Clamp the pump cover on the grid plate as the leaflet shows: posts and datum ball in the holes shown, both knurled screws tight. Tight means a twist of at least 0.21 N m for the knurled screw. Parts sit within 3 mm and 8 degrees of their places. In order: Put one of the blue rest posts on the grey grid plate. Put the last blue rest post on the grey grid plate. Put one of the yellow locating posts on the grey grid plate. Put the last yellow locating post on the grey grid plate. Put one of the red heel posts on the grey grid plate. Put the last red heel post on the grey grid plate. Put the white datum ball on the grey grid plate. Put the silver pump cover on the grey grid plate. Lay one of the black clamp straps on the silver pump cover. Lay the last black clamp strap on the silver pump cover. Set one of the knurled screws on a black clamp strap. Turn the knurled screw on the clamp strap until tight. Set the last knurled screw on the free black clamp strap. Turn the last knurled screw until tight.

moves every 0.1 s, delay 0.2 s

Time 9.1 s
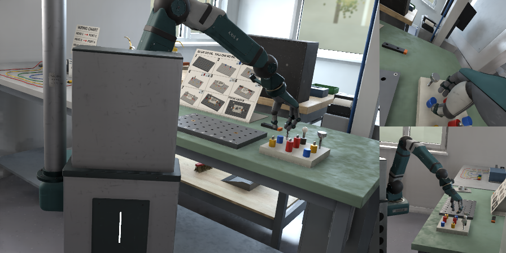C517 R586587564497599510596500526030t515524625i521568625m504569625e487499515

hold
R502500502
R503503504500499500500
R502514503
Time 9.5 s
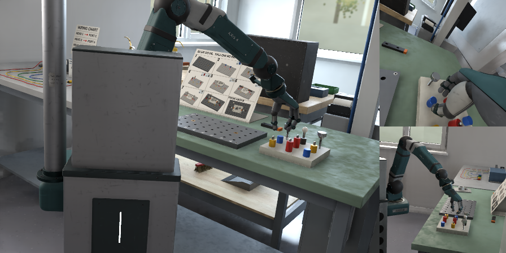C517 R586587564497599510596500526030t515524625i521568625m504569625e487499515

R500524502t500506500i500496500m500496500
R500523500
R500515500i500496500m500496500
R500508500t500505500i500496500m500496500
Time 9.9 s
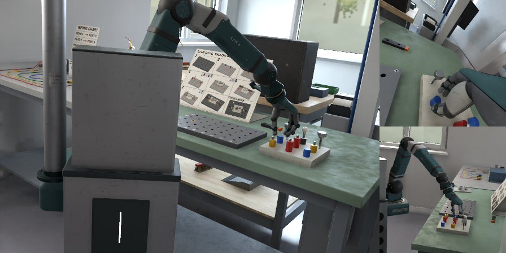C517 R587595565497599510596500527023t515528625i521566625m504566625e491500517

R500504500t500505500i500496500m500496500
Rt500500499i500495500m500496500
Rt500500499i500501500m500496500
Rt500505499i500498499m499500500
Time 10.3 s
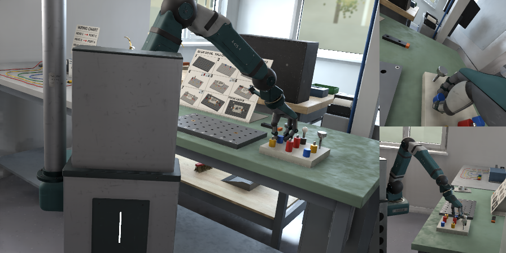C517 R587597565497599510596500527017t515530625i521563626m504562625e492501517

Rt501512497i500495498m500500499
R500497500t501515497i500492498m500499499
R500494500t501513497m501497499
R500488500
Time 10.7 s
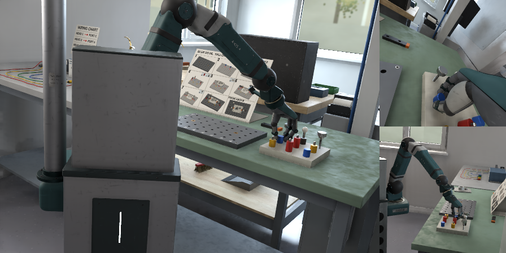C517 R587597565497599510596500527016t515532624i521562625m504562625e492501517

R498483502i499491497m500496498
R490480510500497500500
R480480521500494500500m500495498
R469484531500491500500
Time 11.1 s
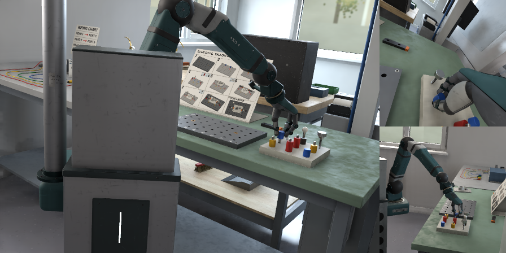C517 R586591566497599510596500528014t515533625i522562625m504562625e488499516

R462491538500489500500
R458497542500488501500t501512496
R457500544500487501500t501514495i499491497
R457501544500487501500t502516495i499490497m501495498
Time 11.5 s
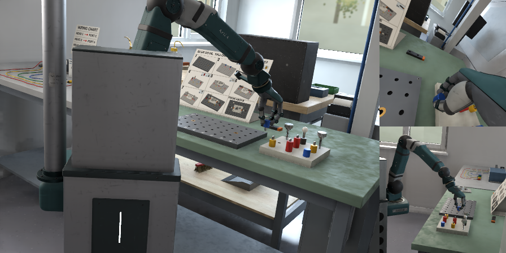C517 R571586579496599509591500542014t515533625i522562625m504562625e481497516

R456502545501487500500
R456502545501487500500
R456502545500487501500t501515495i499489496
R456503545500486501500
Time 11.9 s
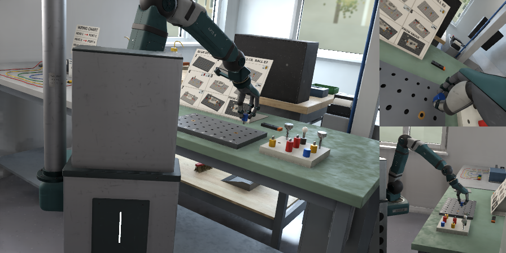C517 R554587595495599509582500558014t516533624i522562625m504562625e477497517

R455505545500486500500
R455507544501487500500
R458509542501488501500
R467512533500491501500
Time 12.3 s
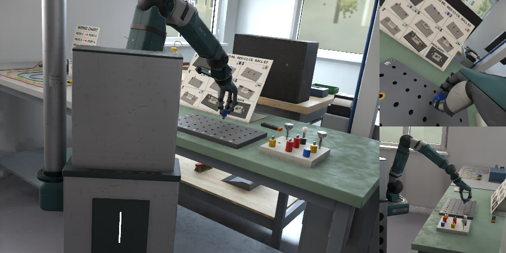C517 R537588612493600507570500572014t515533624i522561625m504562625e476497521

R477513522500494500500
R488509512501497500500
Rt502510497i499493498m500496499
hold
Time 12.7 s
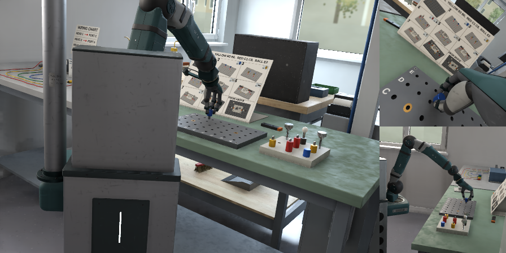C517 R527593621492599506562500578014t515533624i522561625m504562625e476499526

hold
R498502500500497499500t501511497
R497504500500495497500
R498506500
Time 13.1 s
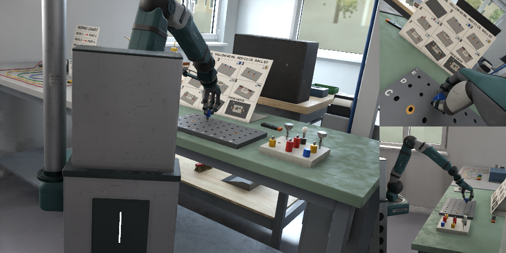C517 R526593621492600506561500579015t516532624i521562625m504562625e476499526

R499507500
R500507501
R500505500
R500503500
